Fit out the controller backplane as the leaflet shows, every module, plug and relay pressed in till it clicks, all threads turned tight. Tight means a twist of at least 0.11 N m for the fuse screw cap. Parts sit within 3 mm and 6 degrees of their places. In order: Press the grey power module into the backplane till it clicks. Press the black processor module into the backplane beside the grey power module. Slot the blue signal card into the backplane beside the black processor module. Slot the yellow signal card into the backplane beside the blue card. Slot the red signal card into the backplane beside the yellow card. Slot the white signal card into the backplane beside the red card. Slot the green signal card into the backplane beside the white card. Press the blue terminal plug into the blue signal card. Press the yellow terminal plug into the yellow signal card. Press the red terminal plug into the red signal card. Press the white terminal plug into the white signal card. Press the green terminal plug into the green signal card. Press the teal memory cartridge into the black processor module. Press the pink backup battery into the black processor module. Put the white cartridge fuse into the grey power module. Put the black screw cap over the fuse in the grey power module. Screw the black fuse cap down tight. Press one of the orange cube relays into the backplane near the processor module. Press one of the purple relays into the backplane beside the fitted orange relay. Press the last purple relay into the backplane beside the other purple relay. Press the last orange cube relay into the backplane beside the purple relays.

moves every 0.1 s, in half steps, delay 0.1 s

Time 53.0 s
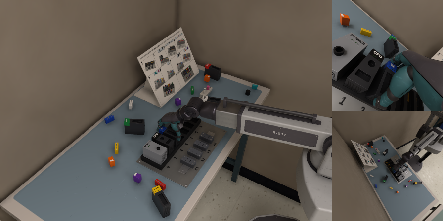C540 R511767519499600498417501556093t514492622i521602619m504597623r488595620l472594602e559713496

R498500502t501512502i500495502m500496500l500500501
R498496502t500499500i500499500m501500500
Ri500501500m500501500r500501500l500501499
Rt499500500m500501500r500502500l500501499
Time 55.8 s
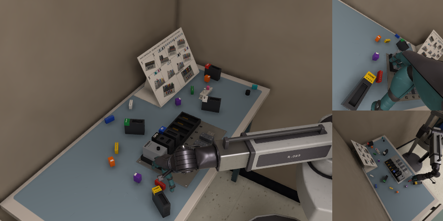C540 R504753442500600499450501586093t515483618i521611615m504612619r488612616l472608594e547702428

R494518453498508500500
R496522478
R499518492
hold
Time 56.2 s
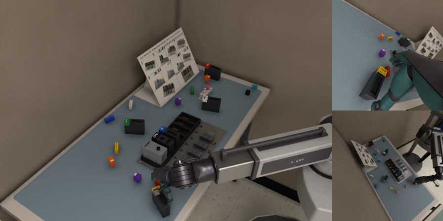C540 R504757433500600499454501589093t515483618i521611615m504612619r488612616l472608594e544704417

hold
R498500504
hold
hold
R500500502500502500500
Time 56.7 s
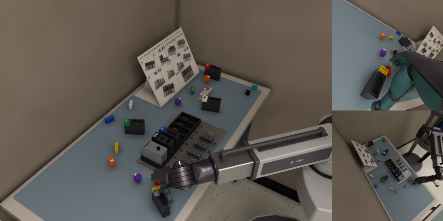C540 R503758433500600499454501589093t515483618i521611615m504612619r488612616l472608594e544705417

R500500504
hold
hold
hold
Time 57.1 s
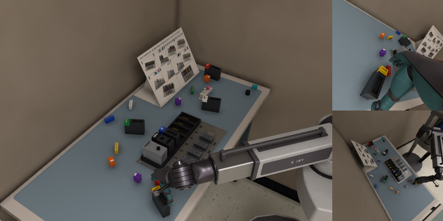C540 R504758433500600499455501589093t515483618i521611615m504612619r488612616l472608594e544705417

R498516504500498498500
R496532504t500501501i500497502m500499501r500497501l500498501
R496544504t500504503i500494504m500496503r500494503l500495504
R500548504502500500500i500493504
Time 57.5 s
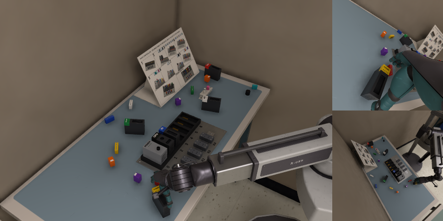C540 R503762433501600499454501589093t515484619i521609616m504611619r488611616l472607594e543708417

R500538504t500504502i500493503m500495503l500496503
R500524502t500504502i500494502m500494502r500496501l500496503
Rt500504501i500499500m500494501l500496503
R500506500t500504500m500495500r500496501
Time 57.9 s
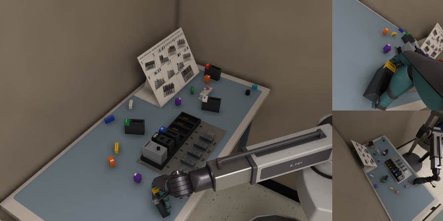C540 R503769434501600501454500589093t515489622i521604619m504605623r488605619l472601598e543715417

Rt500499499i500501500m500495500r500494500l500497502
Ri500501500m500495500l500497502
Rm500495500r500496500l500496502
Rm500495500r500495500l500496502
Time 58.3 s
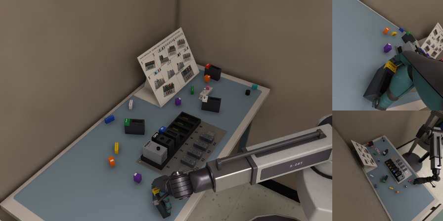C540 R503770434501600500454500589093t515489621i521606618m504599623r488598619l472597601e543716417

Rt501508502i500494502m500498500r500499500l500499500
Rt501526503i499486504m500494501
Rt502543501i499479505m500489501
Rt502545499i499479504m500486500
R498496504t502547498i499476504m500484499r500499500l500499501
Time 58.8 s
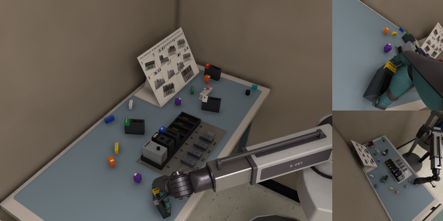C540 R503770433501600500454500589093t515491622i521602619m504597623r488597619l472595601e543715417

R498492504r500497500l500498501
R500484502t502548498
R500474502i500478504
R500464502
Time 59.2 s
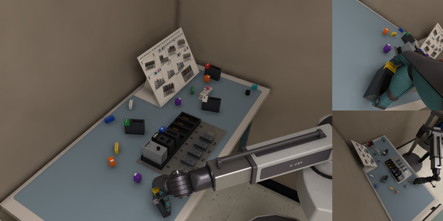C540 R503768434501600500454500589092t515491622i521601620m504596623r488595619l472594602e543714417

R500460502
R500464502
R498472502
R498486502
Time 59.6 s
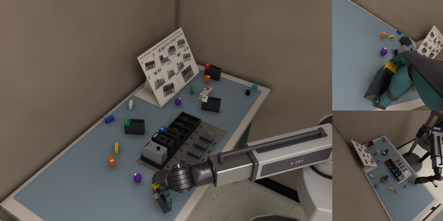C540 R503760434501600500454500589092t514491622i522601620m504596623r488594619l472593602e543708417

hold
R500498502
hold
R500496502
R500486502
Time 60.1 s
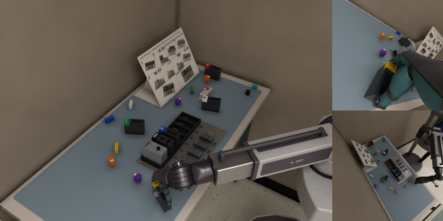C540 R503758434501600500454500589092t514491622i522601620m504596623r488594619l472593602e543706417

R500474506
R503458518498496500500
R505448535496494502500
R509454563496490502500
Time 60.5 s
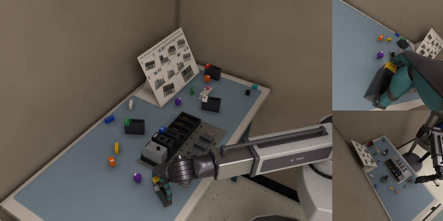C540 R504751436501600499452501588092t514491622i522601620m504596623r488594619l472593602e544701419

R515466591496486502500
R518474606494484504500
R517478608494484504500
R517478608494484504500
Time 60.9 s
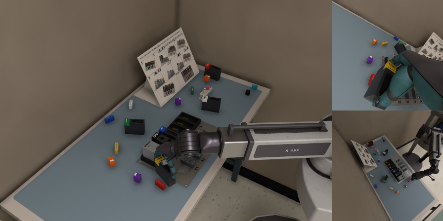C540 R507744455499600495443504582092t514491622i522601620m504596623r488594619l472593602e550694436

R516480606494486504500
R517478608494486504500
R517478608496484504500i498479504
R517480608496484506500
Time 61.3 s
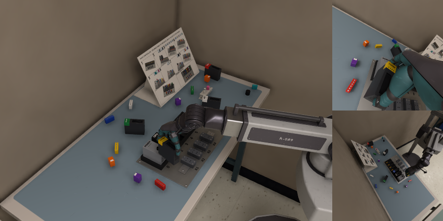C540 R510740478498599489434507574092t514491622i522601620m504596623r488594619l472593602e557690459

R516480606494486506500
R516478606494486506500
R517480608496486506500
R517486608496484504500
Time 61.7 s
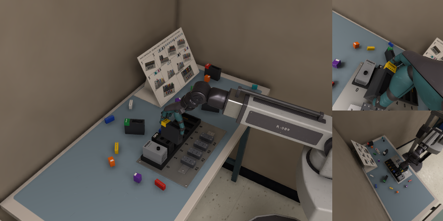C540 R514735501496598483425508565092t514491622i521601620m503596623r488594619l472593602e562687482

R518494606496484504500
R516510604496486506500
R514528595496488506500
R511550569498492504500
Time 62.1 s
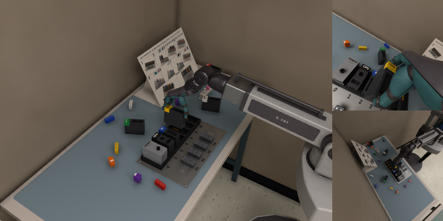C540 R518736524494597478417507556092t514491622i521601620m503596623r488594619l472593602e566687506

R507566541500494502500
R503568518
R500560504500500500500
R500550500
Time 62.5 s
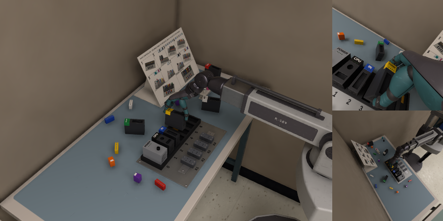C540 R519750532494597477415507552092t514491622i521601620m503596623r488594619l472593602e568698516

R498538500
R498526500
R500516500
R500506500t503547498m501484500
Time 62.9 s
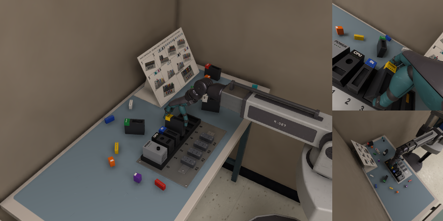C540 R519758532494597477415507552092t514491622i521601620m503596623r488594619l472593602e567706516

hold
hold
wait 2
R498500500
R498500498
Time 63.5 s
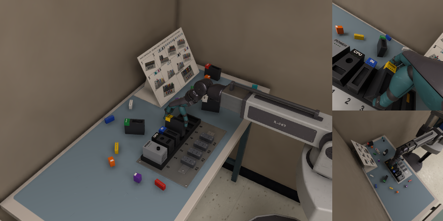C540 R519758532494597477415507552092t514491622i521601620m504596623r488594619l472593602e568706516

hold
hold
hold
R500506500
R500514500
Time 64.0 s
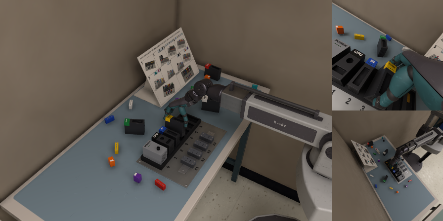C540 R519758531494597477415507552092t514491622i521601620m504596623r488594619l472593602e567706516

R500518502
R500516504
R499510510
R499502514
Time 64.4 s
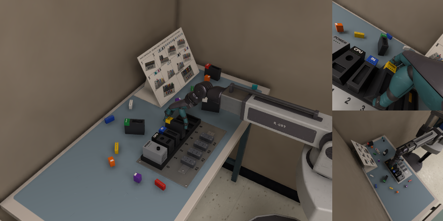C540 R519762531494597477415507552092t514491622i521601620m504596623r488594619l472593602e568709516

R501500508504500504500
R504502498507502507500
R499506490514502499500
R491508485521502490500
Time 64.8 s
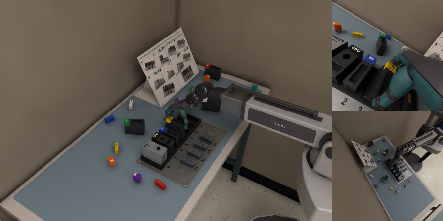C540 R519762533491597480415503553092t515491622i521601620m504596623r488594619l472593602e569710516

R487508481523502486500t500547498i500480504
R489506481519502489500
R493504489510500495500
hold
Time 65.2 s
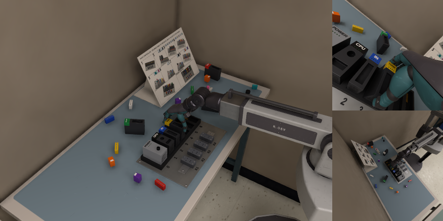C540 R518764529498600495416502555092t514491622i521601620m504596623r488594619l472593602e565710507

R498504500500500498500
hold
hold
R500506500
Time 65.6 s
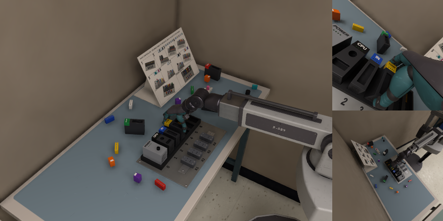C540 R518764529500600496416502555092t514491622i521601620m504596623r488594619l472593602e564710506

R500510500498502500500
R500516500t503547498
R500518500
R500518500
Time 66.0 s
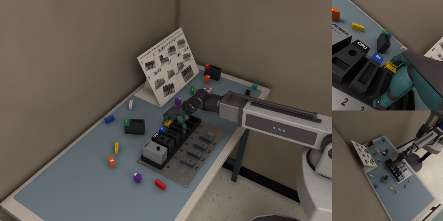C540 R518765529499600496417502555092t513491622i522601620m504596623r488594619l472593602e564711506

R498520500
Rt505547498i498480504
hold
R498508500
R500504500t504536501i499485503m500488500l500499501
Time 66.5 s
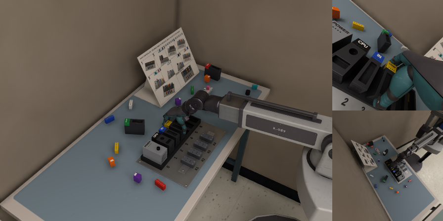C540 R518766529499600496417502555092t513491622i521601620m504596623r488594619l472593602e564713506

R500500500t501512502i500495501m500496500l500500501
R500496500t500499500i501500500m500501500
Ri500501500r500501500l500503498
Rt500499500r500502500
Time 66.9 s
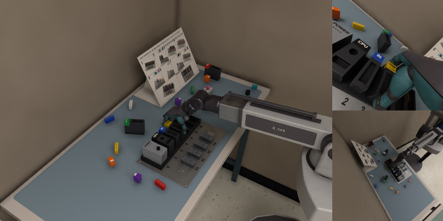C540 R518766529500600496417502555093t513489622i522603619m504598623r488594619l472593603e564712506

Rm500501500
R498498502t500498498i500502499m500502500r500504500l500503498
Rt500494496i500508496m500509499r500509500l500508495
Rt504490494i500509495m500513496r500511498l499512492
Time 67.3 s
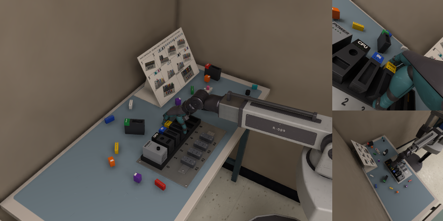C540 R518766529500600496417502555093t513488621i521605619m504600623r488597619l472597601e564712506

Rt499494497i500505497r500513496l499511493
Rt501499499
R500498500t501502501i500499500
R500492500t502502501
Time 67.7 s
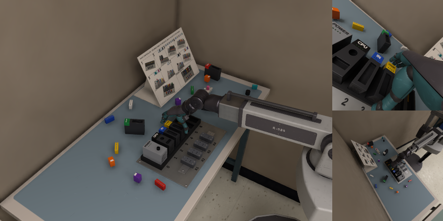C540 R518766529500600496417502555093t514481617i522611615m504612619r488611616l471610593e564712506

R500482500t500501501l500499501
R498468500
R498460502
R500464502
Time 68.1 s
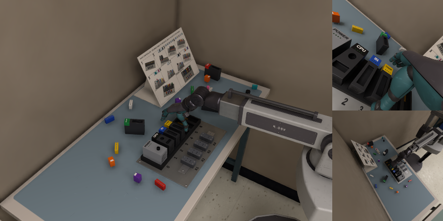C540 R518760529500600496417502555093t515482618i522611615m504612619r488612616l471609593e564708506

R500476500
hold
hold
R498500502
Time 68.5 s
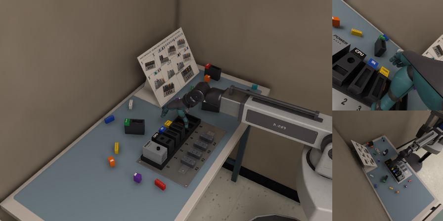C540 R518756529500600496417502555093t515483618i522611615m504612619r488612616l471609593e564704505

R498500502
hold
hold
hold
R500502502
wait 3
B502494500
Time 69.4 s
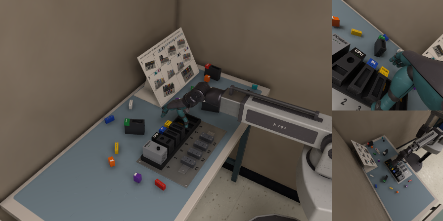C540 R518756529500600496417502555093t515483618i522611615m504612619r488612616l471609593e564704506

B506483500
B508475500
R497504508 B507477500
hold
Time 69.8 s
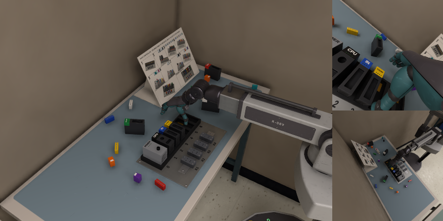C540 R517756536500600496417502555093t515483618i522611615m504612619r488612616l471609593e564704513

hold
hold
hold
hold
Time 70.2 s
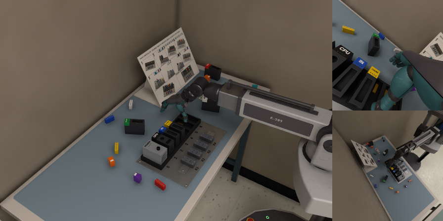C540 R517756538500600496417502555093t515483618i522611615m504612619r488612616l471609593e564704515

hold
hold
hold
R505500512
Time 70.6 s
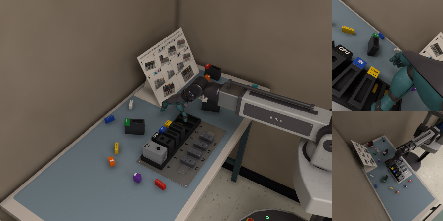C540 R517756539500600496417502555093t515483618i522611615m504612619r488612616l471609593e564704515

R512500525
R521502544
R531502563500502500500
R540502581
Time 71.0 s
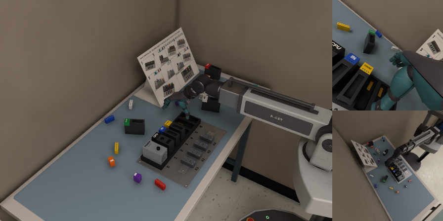C540 R521756546500600495417502556093t515483618i522611615m504612619r488612616l471609593e566704520

R545500590502502498500
R549500594
R548502596502502500500
R548502596502502500500
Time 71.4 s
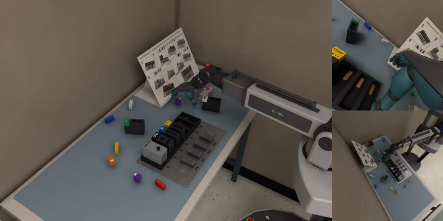C540 R531756566500600496418502557093t515483618i522611615m504612619r488612616l471609593e573704535

R548502596502502498500
R548500596502502498500
R548500596
R547502594502502498500
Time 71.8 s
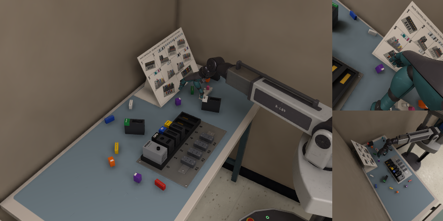C540 R542756587500600496418502557093t515483618i522611615m504612619r488612616l471609593e581704553

R547502594502504498500
R549502594
R549500594502502500500
R549500594
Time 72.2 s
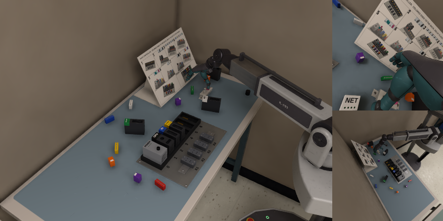C540 R553757608500600497419502559093t515483618i522611615m504612619r488612616l471609593e588705572

R547500594502502500500
R546502596502504498500
R547502594
R549500594504502498500
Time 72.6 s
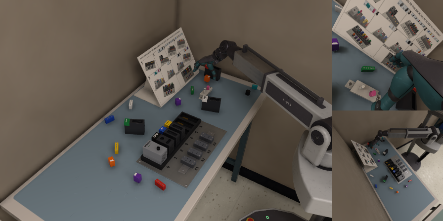C540 R564757629500600497420502560093t515483618i522611615m504612619r488612616l471609593e596705591

R549500594
R545500588502502500500
R542500582
R535500569502502498500
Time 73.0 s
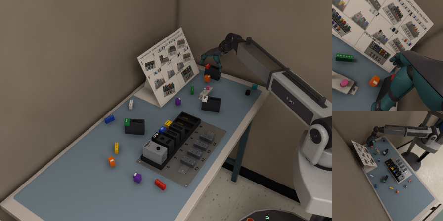C540 R574757649500600498421501561093t515483618i522611615m504612619r488612616l471609593e605705610

R526500554
R517500537
R512500525
hold
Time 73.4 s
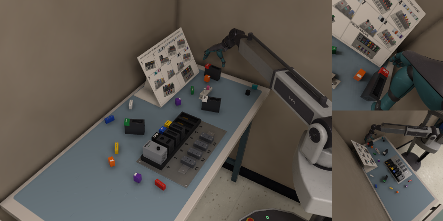C540 R580758661501600499421501561093t515483618i522611615m504612619r488612616l471609593e610705622

hold
hold
R498498500
R498498500
R496496500
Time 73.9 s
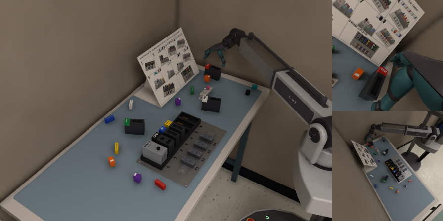C540 R580758661501600499421501561093t515483618i522611615m504612619r488612616l471609593e610705623

hold
hold
hold
R500516498
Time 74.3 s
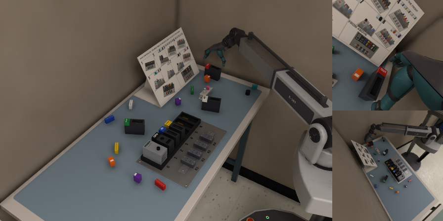C540 R580757661501600499421501561093t515483618i522611615m504612619r488612616l471609593e610705623

R500534496500500502500t500502501i500498501m500498501r500499501l500493505
R498548498t500505503i500495503m500495503r500495503l500491506
R498552500i500495503m500495503
R498540500i500495503m500495503r500494503l500495503
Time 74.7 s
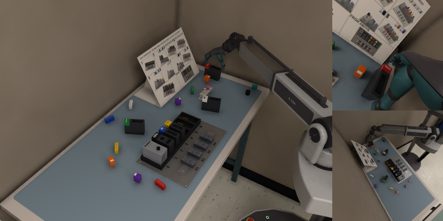C540 R580765661500600499421501561093t515485620i521608617m504609621r488610617l471602598e611711623

R498524498t500503501i500495502m500494501r500494501l500498501
R498510498t500504501i500495502m500494501
Rt500504500i500499500r500495500l500498501
R498504498t500504500m500494500r500494500l500497502
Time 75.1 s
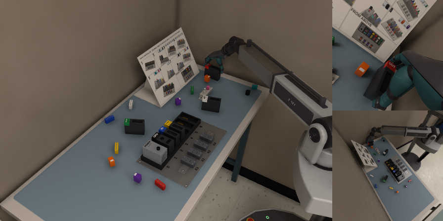C540 R580770661500600499421500562093t515490622i521606618m504602623r488603619l471599600e611716623

Rr500494500
Rm500501500r500495500l500497501
Rt501518502i500492503m500497501r499501500l500501500
Rt501535500i499484504m500491501
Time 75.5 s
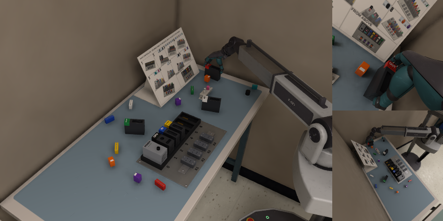C540 R580770661500600499421500561093t515492621i521606618m504602623r488596619l472595602e611716623

Rt502548496i499477505m500485501
Rr500501500
Ri499476505m501484501r500499500l500499500
R498498500
R496494500
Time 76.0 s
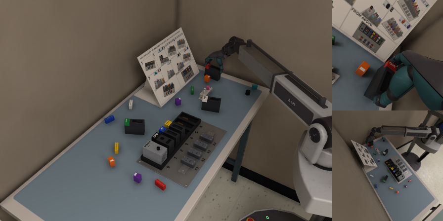C540 R581770661500600499421501561092t515496623i521605618m504601623r487598619l472596601e611716623

R496484500
R498474500
R498464500
R498458498
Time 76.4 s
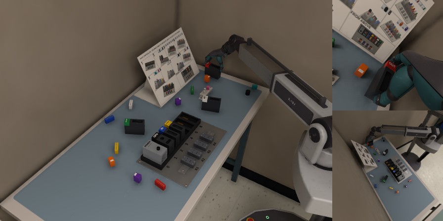C540 R580766661500600499421501561092t515496623i521605618m504601623r487597619l472596601e611714623

R498462498
R498470498
R498484500
hold
